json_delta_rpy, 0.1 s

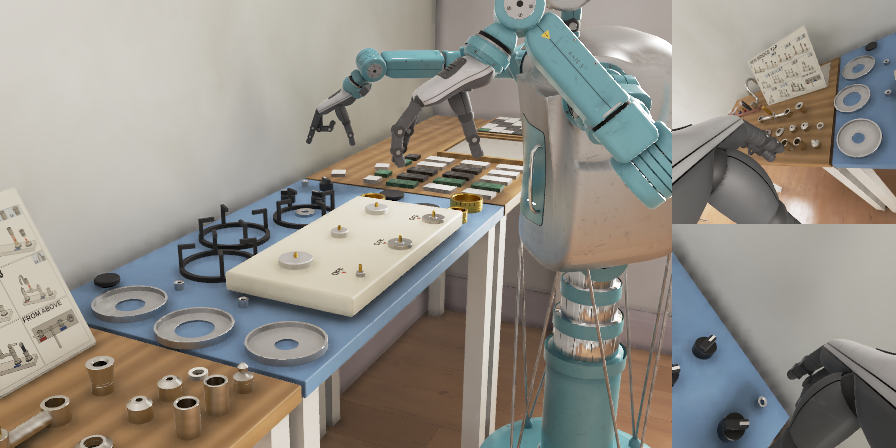R 560 -479 135, 0 1 -100, 98 -21 0, 71, tips 17 -12 123, 16 106 124, 6 43 74. L 389 488 341, 0 0 -100, -97 -25 0, 96, tips 15 12 123, 21 -106 124, 4 -106 125. Base. Camera 518 1619 628, 1 -95 -33, -100 -1 -2

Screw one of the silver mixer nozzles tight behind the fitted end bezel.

{"right": {"position": {"x": 1.4, "y": -0.1, "z": 0.0}, "grip": 0.69, "thumb": {"thumb_x": -0.9, "thumb_y": 7.5, "thumb_z": 0.9}, "index": {"index_x": -1.1, "index_y": -2.9, "index_z": 0.8}}}
